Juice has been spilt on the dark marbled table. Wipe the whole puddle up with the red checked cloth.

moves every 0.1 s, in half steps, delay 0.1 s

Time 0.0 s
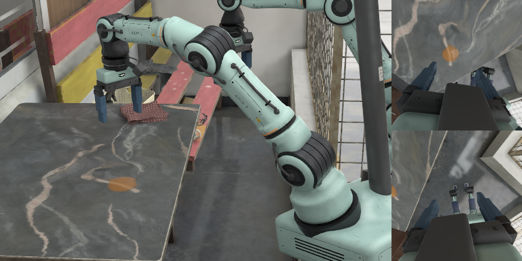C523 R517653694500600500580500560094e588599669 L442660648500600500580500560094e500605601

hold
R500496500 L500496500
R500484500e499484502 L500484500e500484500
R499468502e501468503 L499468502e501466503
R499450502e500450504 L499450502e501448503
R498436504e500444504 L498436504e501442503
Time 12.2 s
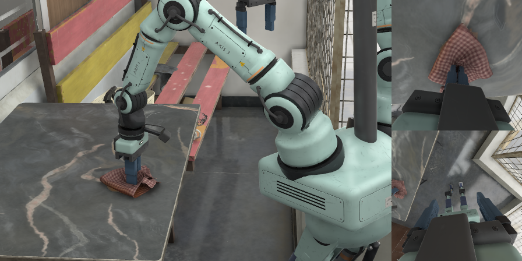C523 R536623707500600500580500560094e603560676 L448702634496600503538499592007e486581610

L461506461
L457506493
L458506522
L469508547
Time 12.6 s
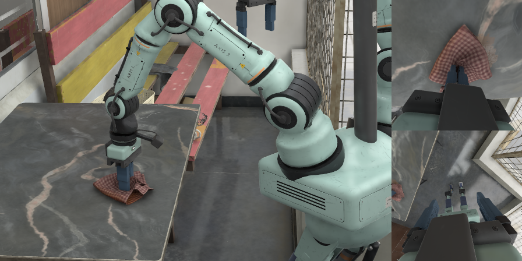C523 R536623707500600500580500560094e604560676 L443702627496600503538499592007e484582605

L482506567
L500504569
L521504563
L535506539
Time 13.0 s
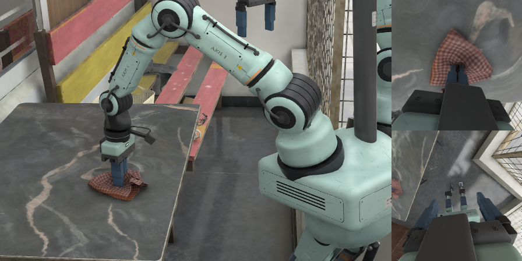C523 R535623707500600500580500560094e604560676 L440702635496600502538500593007e483585610

L547506509
L546506473
L538506438
L518506416
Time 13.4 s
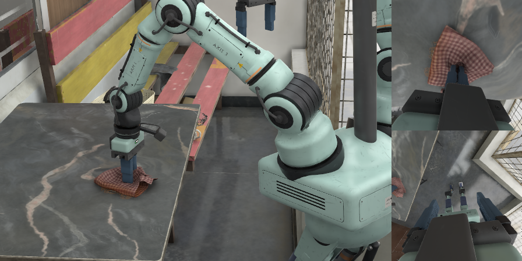C523 R535623707500600500580500560094e603560676 L446702638496600502538500592007e485583613

L495506404
L473506418
L455506441
L447506477
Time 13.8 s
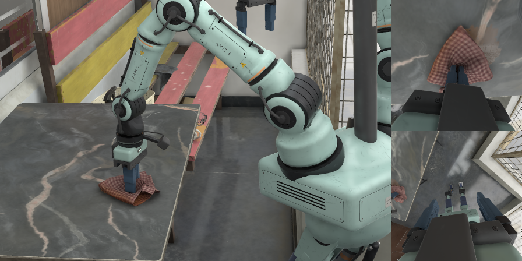C523 R536623707500600500580500560094e604560676 L447703624496600502538499592007e485580604

L446506516
L458506551
L474506578
L498506588
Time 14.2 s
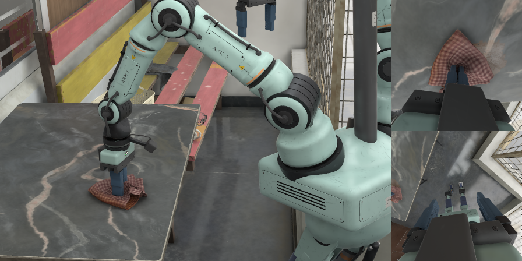C523 R535623707500600500580500560094e604560676 L440703623496600502538500593007e482584604

L520506583
L539506558
L550506526
L550506484
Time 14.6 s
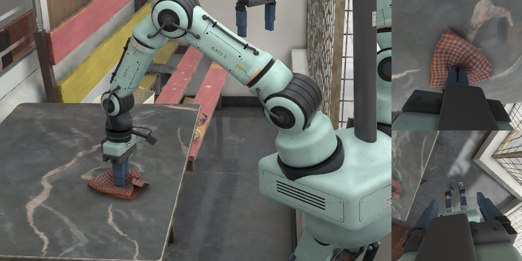C523 R535623707500600500580500560094e603560676 L441703636496600502538500593007e483585611

L542506445
L524506412
L503506395
L481506400
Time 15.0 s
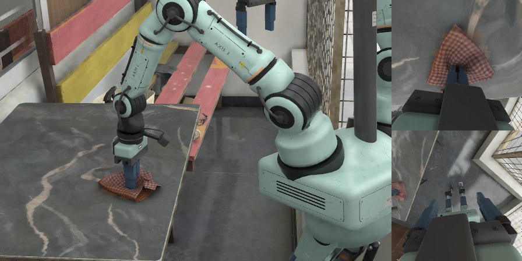C523 R536623708500600500580500560094e603560676 L448703630496600502538500592007e485581608

L462506422
L454506467
L456506523
L468506571
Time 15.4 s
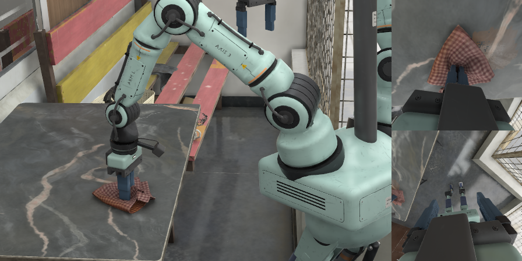C523 R536623707500600500580500560094e604560676 L444703616496600502538499593007e484581600

L481506604
L495506617
L505506624
L509506624
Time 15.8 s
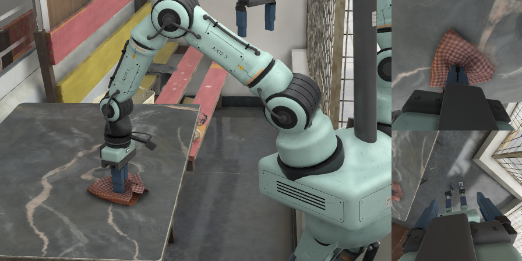C523 R535623707500600500580500560094e604560676 L441703629496600502538500593007e482584607

L514506624
L518506624
L523506624
L525506619
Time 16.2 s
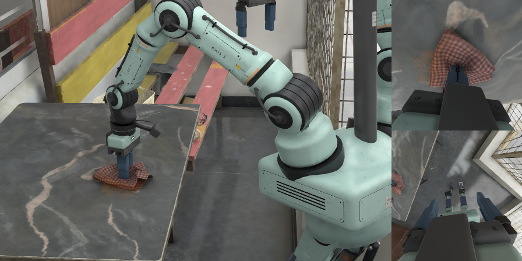C523 R535623707500600500580500560094e604560676 L442703649496600501538500593007e484588619

L528506609
L525506587
L516506554
L509506528
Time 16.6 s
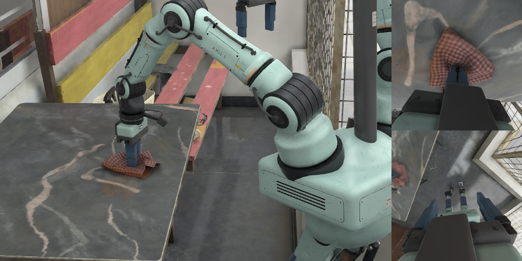C523 R535623707500600500580500560094e604560676 L446703666496600501538500593007e487591629

hold
hold
hold
L501480516
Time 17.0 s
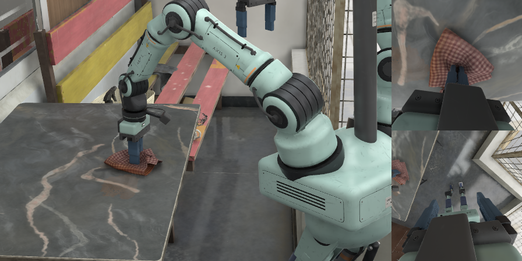C523 R535623707500600500580500560094e604560676 L447703669496600501538500593007e487592630

L501458531502502501500
L499432562509510509500
L500420584515516516500
L500422606520524523500
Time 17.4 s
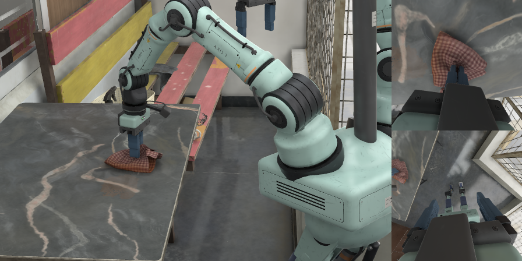C523 R535623707500600500580500560094e604560676 L447698673495600503539499592007e489589631

L498430621523526526500
L500444631525528527500
L502458636525530527500
L503468639526530528500
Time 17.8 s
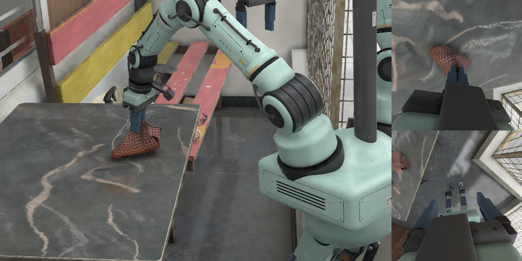C523 R535623707500600500580500560094e603560676 L447686692482597516552495585007e495585633

L502478640526530528500
L503488643526528528500
L503496643525528527500
L504506644526528528500
